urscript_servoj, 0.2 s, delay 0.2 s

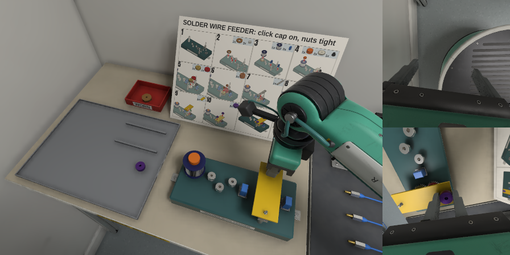R joints 66 57 -67 113 -101 97 151, 527 -300 971, 0 0 -100, 99 -16 0, 26. L joints -32 8 -10 85 0 -43 1, 185 246 433, 16 -1 -99, -20 -98 -2, 110. Torso joints 666. Camera 262 -185 1434, 58 16 -80, 22 -97 -3
servoj([1.1478, 1.0010, -1.1669, 1.9677, -1.7623, 1.6952, 2.6418]) # right
rq_move(196) # right
servoj([-0.5611, 0.1453, -0.1740, 1.4920, 0.0037, -0.7588, 0.0219]) # left
rq_move(0) # left
set_torso([0.666])

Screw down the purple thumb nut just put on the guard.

servoj([1.1485, 0.9994, -1.1667, 1.9652, -1.7614, 1.6951, 2.6411]) # right
rq_move(161) # right
